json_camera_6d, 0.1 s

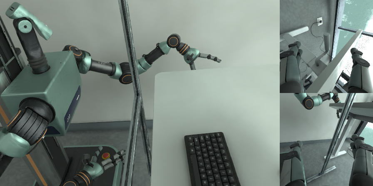R -126 255 1067, 57 -48 67, 76 0 -65, 126, tips 0 -75 146, 12 74 147, -12 74 147. L 356 -122 1290, 76 64 5, 53 -59 -61, 126, tips 0 75 145, 12 -74 147, -12 -74 147. Camera 1347, -13 -80 -58
{"right": {"position": [-0.126, 0.255, 1.067], "rotation": [-0.315, -0.875, -0.367, 0.761, -0.002, -0.649], "gripper": 0.126, "thumb": [0.000, -0.075, 0.146], "index": [0.012, 0.074, 0.147], "middle": [-0.012, 0.074, 0.147]}, "left": {"position": [0.356, -0.122, 1.290], "rotation": [0.362, -0.488, 0.794, 0.534, -0.590, -0.606], "gripper": 0.126, "thumb": [0.000, 0.075, 0.145], "index": [0.012, -0.074, 0.147], "middle": [-0.012, -0.074, 0.147]}}

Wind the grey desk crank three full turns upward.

{"right": {"position": [-0.126, 0.255, 1.067], "rotation": [-0.315, -0.875, -0.367, 0.760, -0.002, -0.649], "gripper": 0.126, "thumb": [0.000, -0.075, 0.146], "index": [0.012, 0.074, 0.147], "middle": [-0.012, 0.074, 0.147]}, "left": {"position": [0.330, -0.146, 1.289], "rotation": [0.384, -0.506, 0.772, 0.523, -0.571, -0.634], "gripper": 0.126, "thumb": [0.000, 0.075, 0.146], "index": [0.012, -0.074, 0.146], "middle": [-0.012, -0.074, 0.147]}}
